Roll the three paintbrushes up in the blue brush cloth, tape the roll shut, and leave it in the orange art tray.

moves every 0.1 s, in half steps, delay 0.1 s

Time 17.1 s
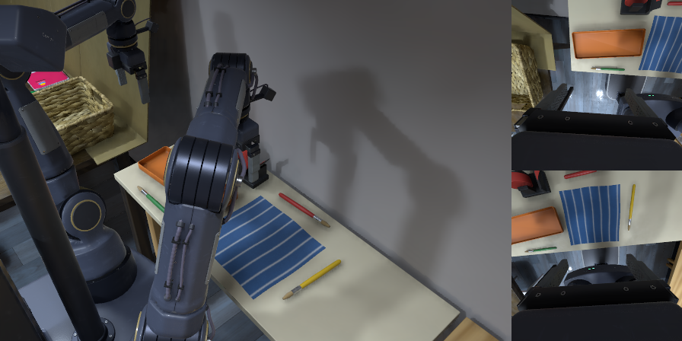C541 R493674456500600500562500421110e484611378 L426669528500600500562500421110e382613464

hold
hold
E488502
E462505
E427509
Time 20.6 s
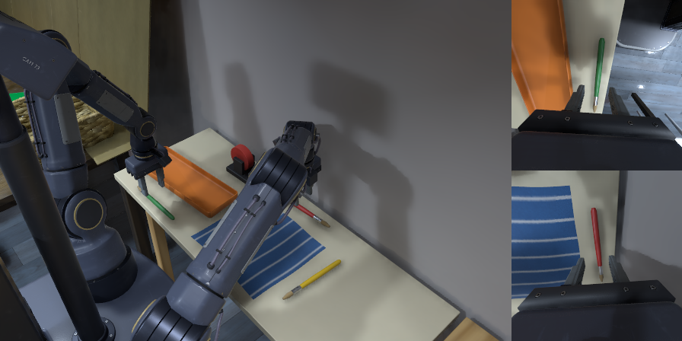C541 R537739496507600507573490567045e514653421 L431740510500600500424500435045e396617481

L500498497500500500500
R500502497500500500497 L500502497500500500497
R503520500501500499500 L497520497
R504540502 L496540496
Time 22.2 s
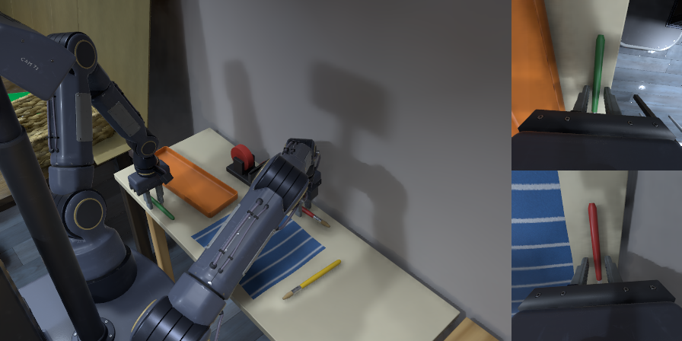C541 R538753497509599508572488568027e515660424 L430753509500600500424500435026e406622491

R500500497501500499497
L499500499500500500497
R500500497501500499497
R500500497500500500500 L500502497500500500497
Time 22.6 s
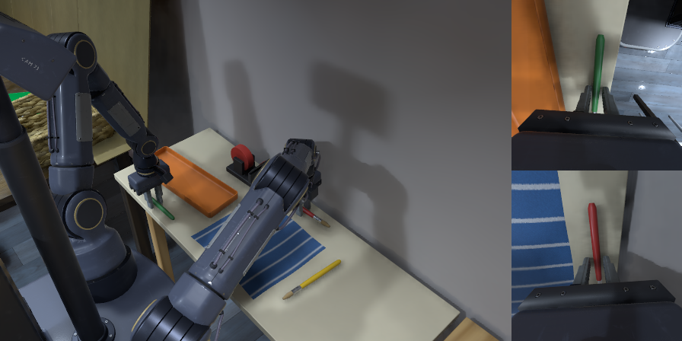C541 R538753497509599508572488568021e515660424 L430753509500600500424500435021e405622491

R501500499500500500497
L500500497500500500497
R500500497500500500497
L500500497500500500497
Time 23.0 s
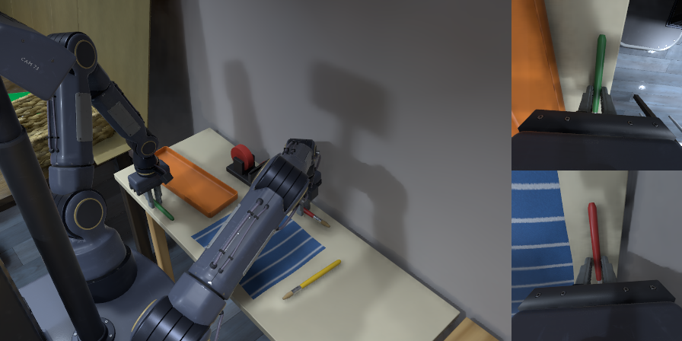C541 R539753497509599508572488568016e515660424 L430753509500600500424500435015e406622491

R500500497500500500497
L500500497500500500497
R499500499501500499497
hold
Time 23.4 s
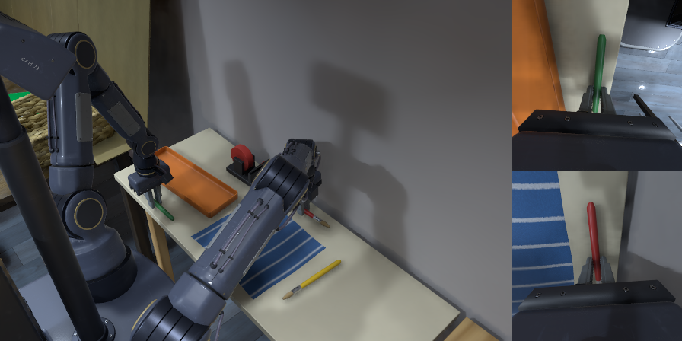C541 R538753497509599508572488568013e515660424 L430753509500600500424500435013e406622491

hold
hold
hold
R497464497 L500474497
R491432490 L502448496
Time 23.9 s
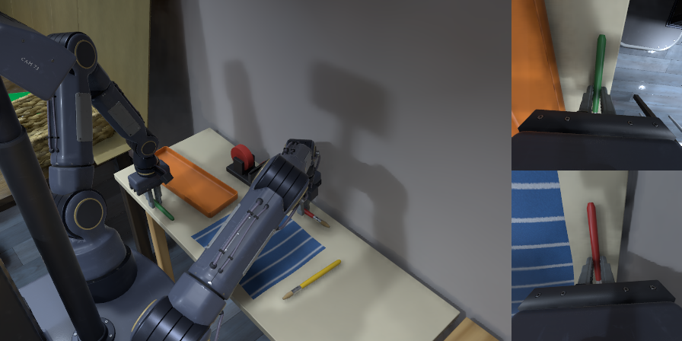C541 R538753497509599508572488568013e515659424 L430753509500600500424500435013e405622490

R463422469500502503500 L513430485
R435448443496504504500 L530434473500502500500
R415472428494506505500 L550452460500506500500
R410490422494506505500 L560476450500506500500
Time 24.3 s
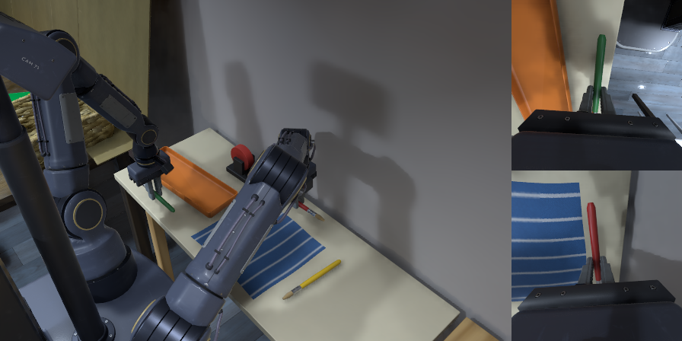C541 R529740490508599507573490567013e511644416 L434740506500600500423500436013e398616480

R404498419495506507500 L557490453500506500500
R403498418495506507500 L544496462500504500500
R403498418495506507500 L524498478
R407500419494506505500 L509498489
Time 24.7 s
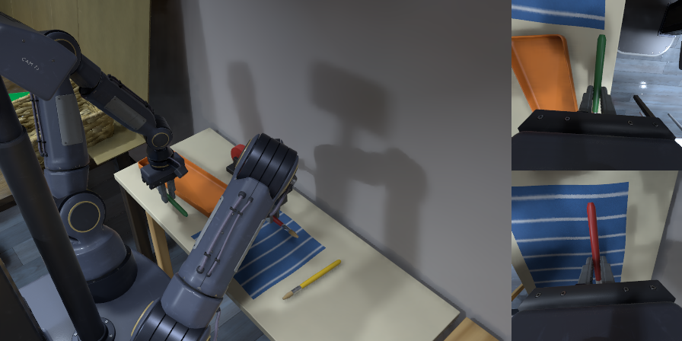C541 R510740474504600504577495564013e506633408 L445739497500600500421500438013e402616480

R414508427494506505500
R426518437494504505500
R451532458
R473544476
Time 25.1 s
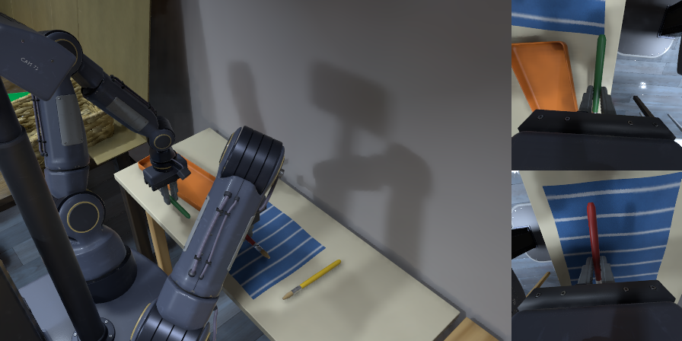C541 R493743460500600500579500561013e501628406 L445738497500600500421500438013e402616480

R491550490
R496546496501502501505
R500530497
R500510497500500500500
